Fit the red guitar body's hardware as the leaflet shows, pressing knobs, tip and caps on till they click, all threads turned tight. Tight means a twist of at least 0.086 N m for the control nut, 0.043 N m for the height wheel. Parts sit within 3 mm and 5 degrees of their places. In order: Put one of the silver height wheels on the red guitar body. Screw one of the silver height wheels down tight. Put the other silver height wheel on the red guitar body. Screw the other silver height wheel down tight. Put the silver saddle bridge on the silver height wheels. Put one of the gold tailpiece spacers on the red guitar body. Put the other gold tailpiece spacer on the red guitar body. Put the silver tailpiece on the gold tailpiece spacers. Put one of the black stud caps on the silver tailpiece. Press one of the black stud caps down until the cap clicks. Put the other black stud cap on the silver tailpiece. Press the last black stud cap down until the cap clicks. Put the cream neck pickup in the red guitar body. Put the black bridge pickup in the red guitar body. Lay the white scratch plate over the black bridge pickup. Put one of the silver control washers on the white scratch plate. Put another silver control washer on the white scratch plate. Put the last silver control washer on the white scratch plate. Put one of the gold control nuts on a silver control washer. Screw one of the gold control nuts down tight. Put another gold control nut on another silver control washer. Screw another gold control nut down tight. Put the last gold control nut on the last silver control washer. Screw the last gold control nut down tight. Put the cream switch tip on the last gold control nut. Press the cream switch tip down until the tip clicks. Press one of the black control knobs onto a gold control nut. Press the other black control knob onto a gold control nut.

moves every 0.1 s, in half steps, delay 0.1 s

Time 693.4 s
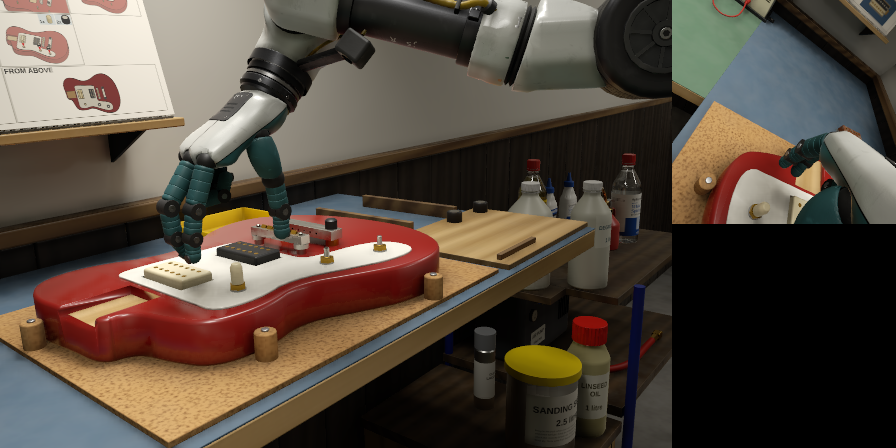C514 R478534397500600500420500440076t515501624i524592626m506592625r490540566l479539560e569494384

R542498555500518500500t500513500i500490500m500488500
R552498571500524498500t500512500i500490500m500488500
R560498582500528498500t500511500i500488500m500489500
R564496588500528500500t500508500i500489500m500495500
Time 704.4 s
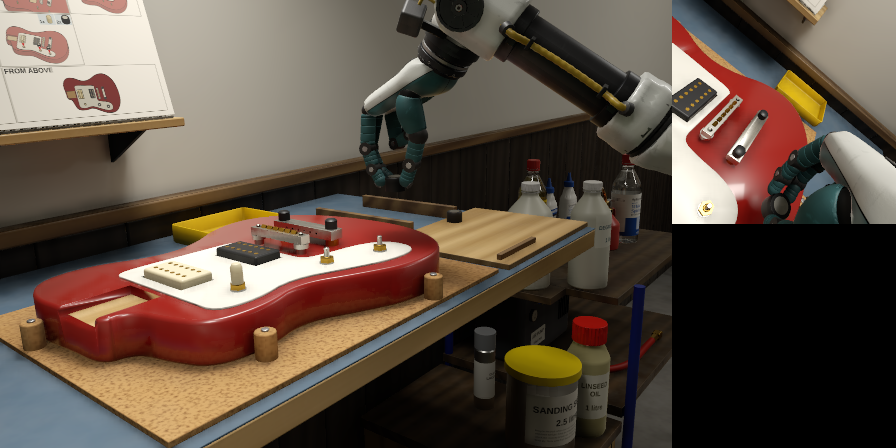C514 R518528432500600500425500566016t515531624i525561626m506563625r490543556l478542551e597519384

R478514453
R484514466
R493514479
R497512490
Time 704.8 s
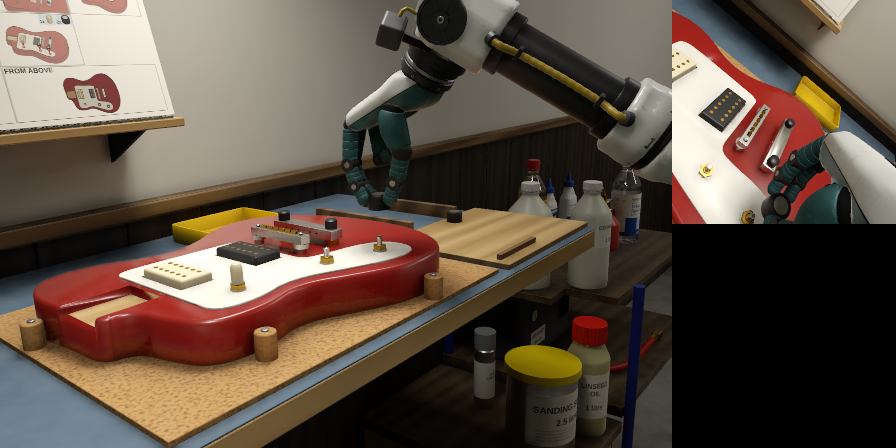C514 R514531425500600500425500566016t515531624i525561626m506563625r490543556l478542551e595519376

hold
R500500496
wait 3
R502498496
R502500496
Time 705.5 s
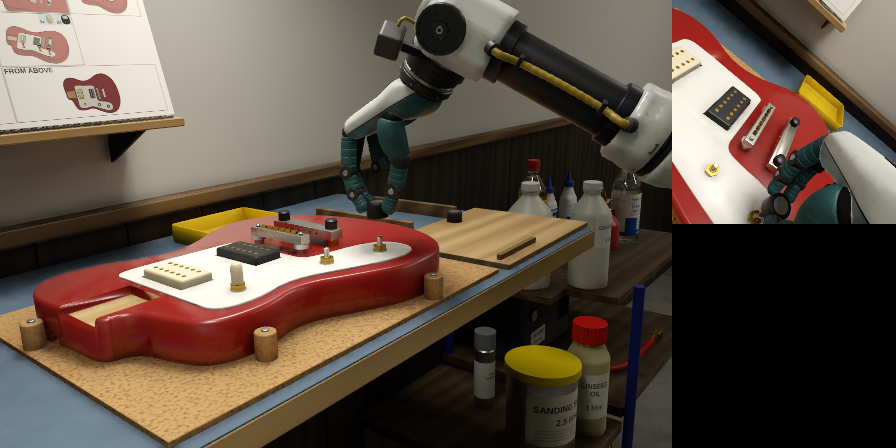C514 R513533425500600500425500566016t515531624i525561626m506563625r490543556l478542551e595519375

R502502496500500502500
R504504499
R504506499
R502508498
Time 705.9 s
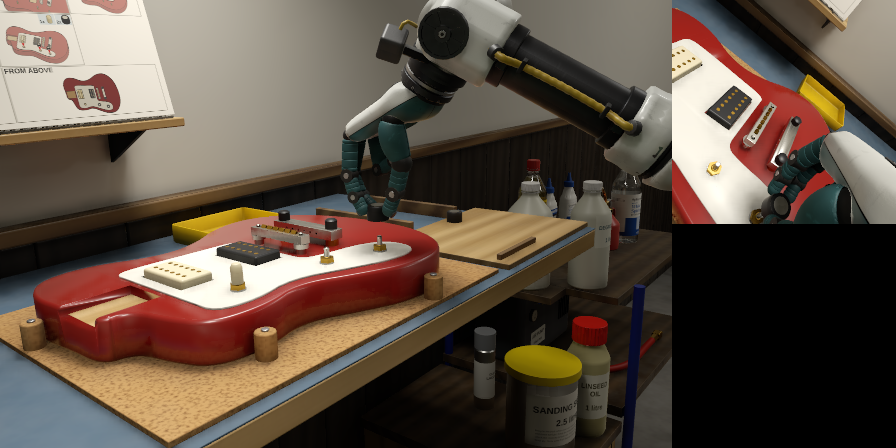C514 R514534424499600500425500566016t515531624i525561626m506563625r490543556l478542551e596520375

R500508496
R500508498
R502508498
R502508498
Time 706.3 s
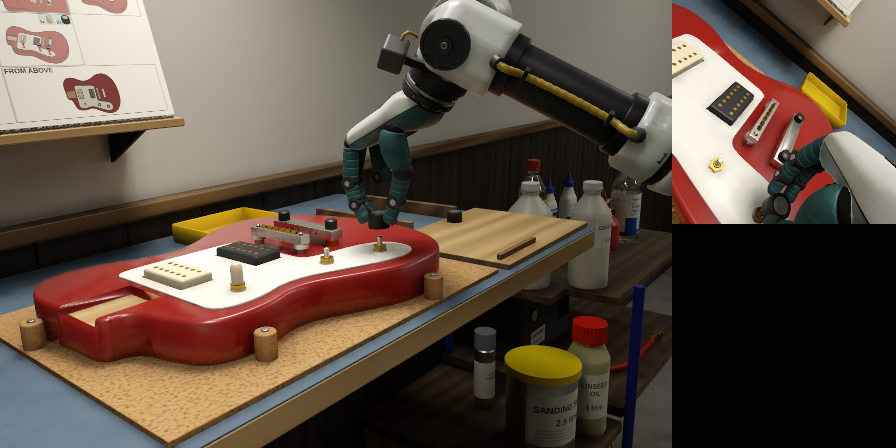C514 R514536424499600500425500566016t516531624i525561626m506563625r490543556l478542551e597520375

R500508496
R500508498
R502508498
R502510498t503525491i496486495
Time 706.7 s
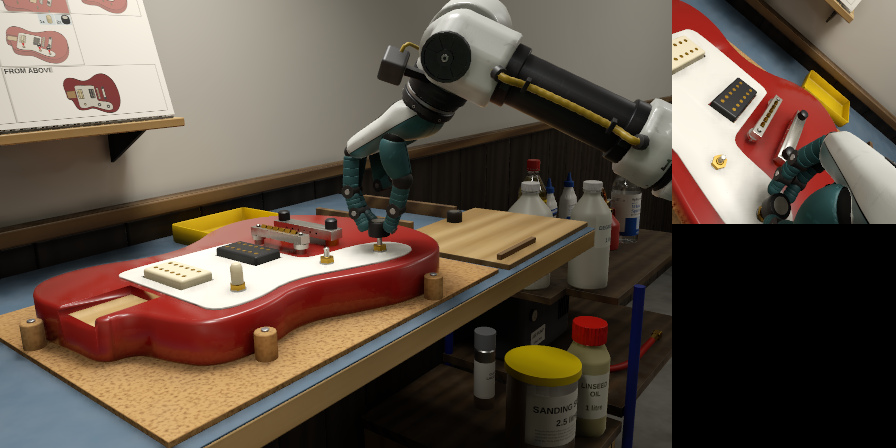C514 R514538424499600500425499566016t516531624i525561626m506563625r490543556l478542551e598521375

R502510498
R500510498
hold
R500496498
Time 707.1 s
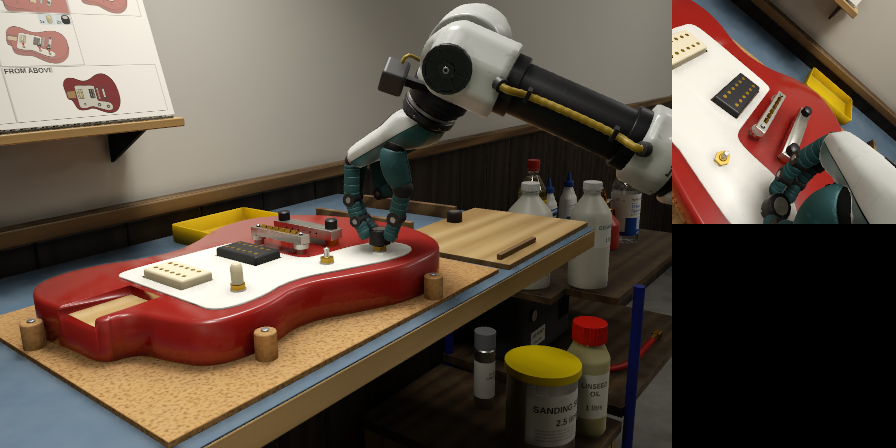C514 R514541424499600500425499566017t516531624i523561626m506563625r490543556l478542551e599521375

R502496498
hold
hold
hold
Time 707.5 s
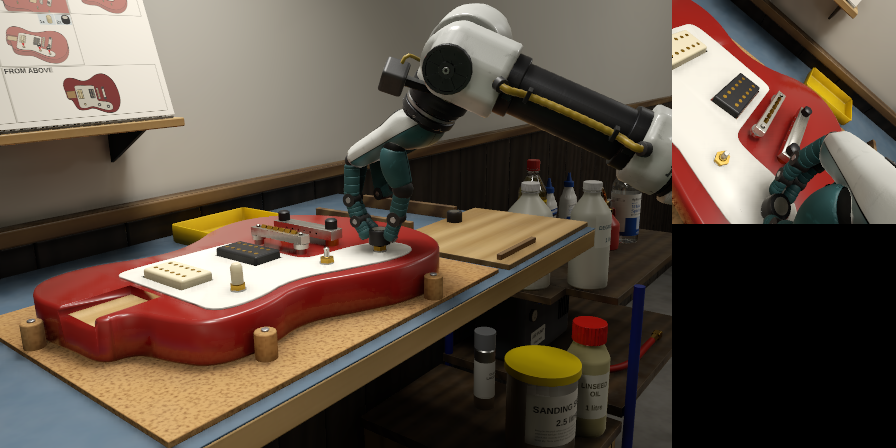C514 R514540424499600500425499566017t516531624i523562626m506563625r490543556l478542551e599521375

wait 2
R500500498t503529488i498483493m500488494
R500506498t503530487m499487494
R502510498
R502514498
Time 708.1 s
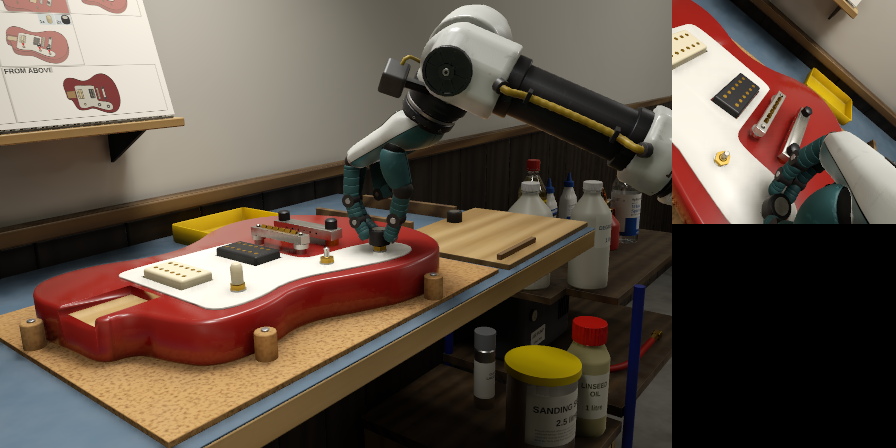C514 R514541424499600500425499566016t515531624i524561625m505562624r490543556l478542551e599521375

R502518498
R502522498
R502522498
hold
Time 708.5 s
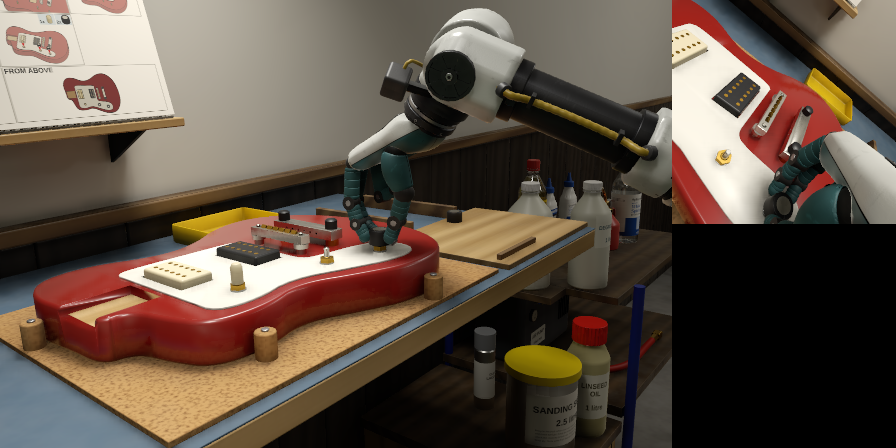C514 R514542424498600500425498566014t516531624i524560625m505562623r490543556l478542551e600521375

hold
hold
R502504498
R502494498
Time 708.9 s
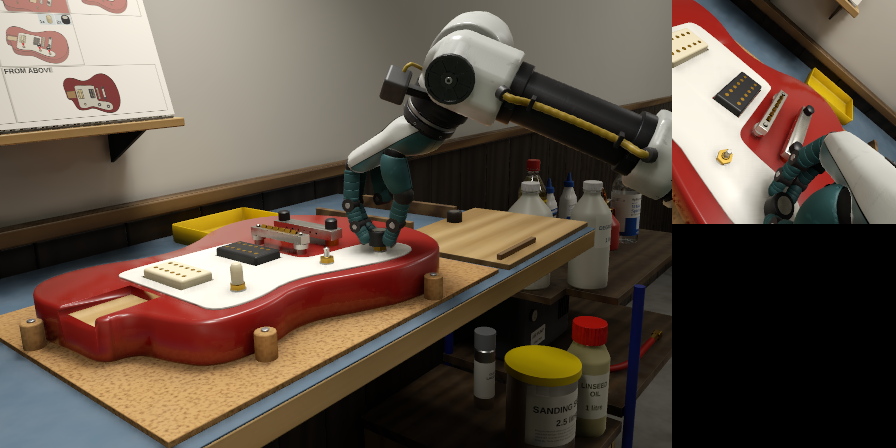C514 R514542424498600500425499566015t516531624i524560625m505562623r490543556l478542551e600521375

R502494498
R502494498
Rt502530488m501489496
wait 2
Rt500516495i498492498m500494498
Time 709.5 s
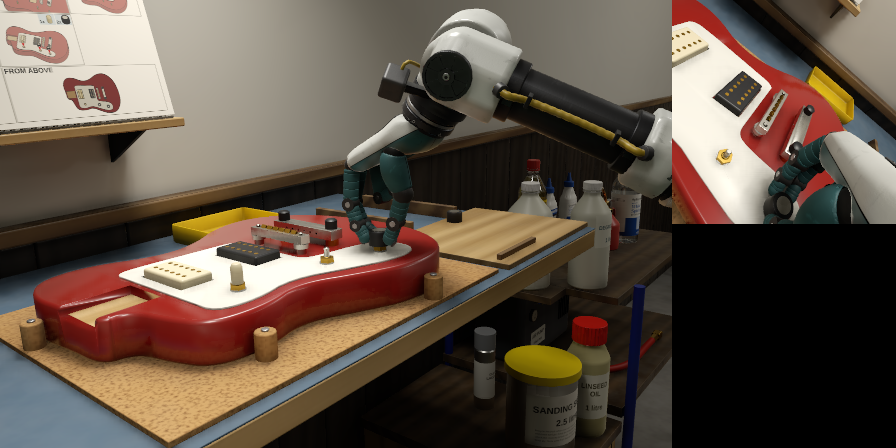C514 R514542424499600500425499566015t516531624i524560625m506563624r490543556l478542551e599521375

R502494498t499500500i500499500m499500500
Rt500498500i500502500m499502500
Rt500496500i500504500m499504500
Rt500492499i500509499m500508500r500499502l500499501
Rt499492500i499510500m501508501r500497503l501497503
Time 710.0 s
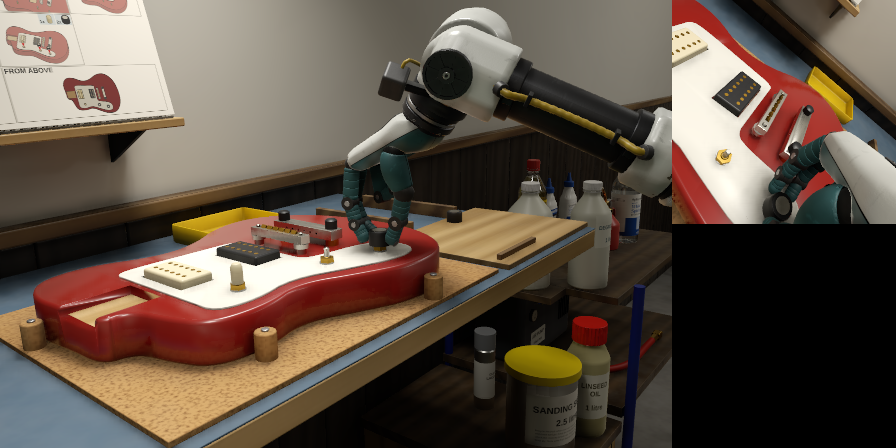C514 R514541424499600500425499566021t516528624i524563626m505565624r490543556l478542551e599521375

Rt499496500i499506500m501503501r500498506l501498505
Rr500499504
R500492496m500499500l500500502
R500484498t500501500r500500502l500500502
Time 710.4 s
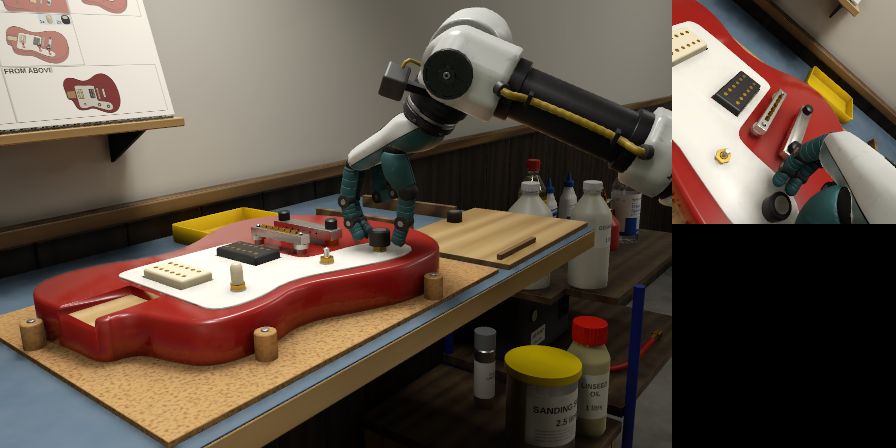C514 R514541424499600500425500566035t515522624i523572625m506571625r490540562l479539556e599521375

R500474498r500500502
R500464498500500498500r500500502
R504462502500502498500r500500502l501500502
R507466511502504498500r500500502
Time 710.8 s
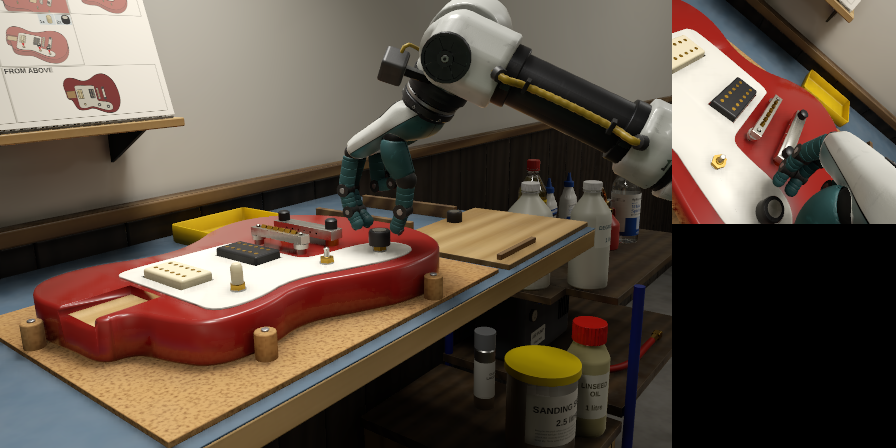C514 R514536425500600500425500566034t515522624i523572625m506571625r490540564l478539558e597520375

R513474522500506500500r500500502
R518478534500508500500l500500501
R526480552500510500500
R532482564500512500500
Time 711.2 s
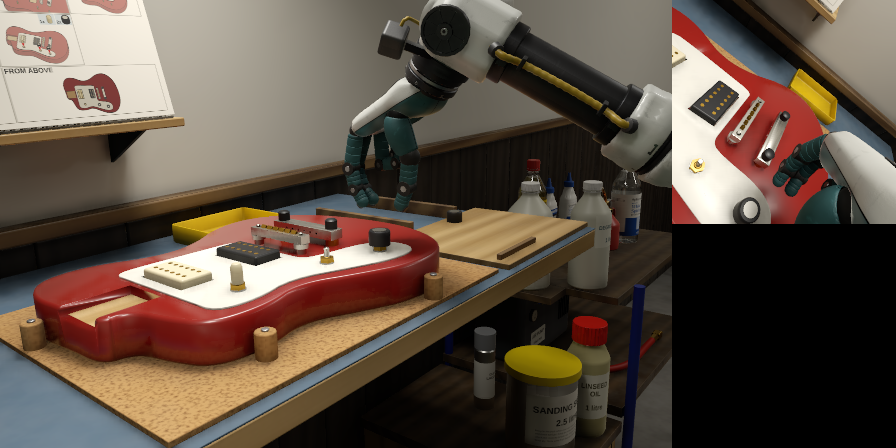C514 R517531430500600500428500570034t515522624i523572625m506571625r490540566l479539559e597519382

R539486579500514500500
R544488588500516500500
R547490596502516500500
R546492598502516500500
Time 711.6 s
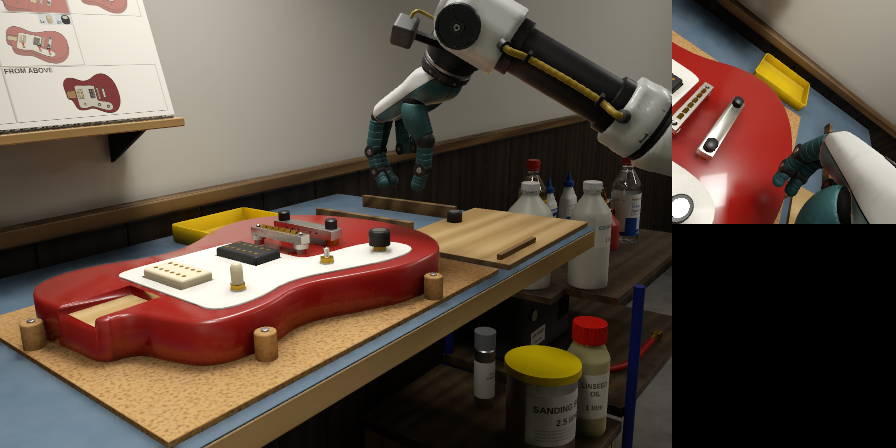C514 R525529448500600500436500577034t515522624i523572625m506571625r490540566l479539560e604518399

R547496596500518500500
R545496592500518500500
R542496586502516500500
R539498579502514500500
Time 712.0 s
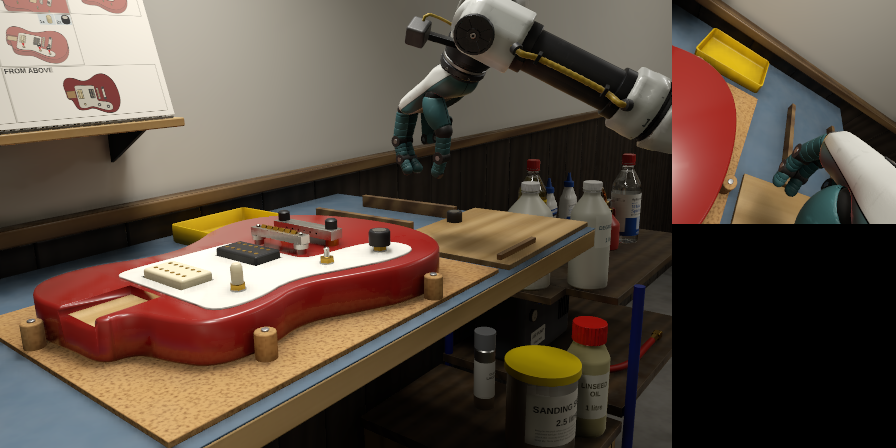C514 R533529465500600500445500583034t515522624i523572625m506571625r490540566l479539560e611515412

R534502571500512500500
R532506566500512500500
R531508562502512500500
R529512556502512500500
